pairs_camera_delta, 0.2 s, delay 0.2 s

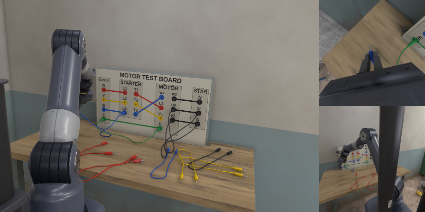R -415 19 1276, -39 73 56, 73 -13 67, 12. Base. Camera 503, 5 -97 -25

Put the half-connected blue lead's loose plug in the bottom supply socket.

position x=+15 y=-19 z=+21 rotation rx=-1.1 ry=+17.3 rz=+4.4 grip=-12 | base forward=+0 left=+0 turn_left=+0.0
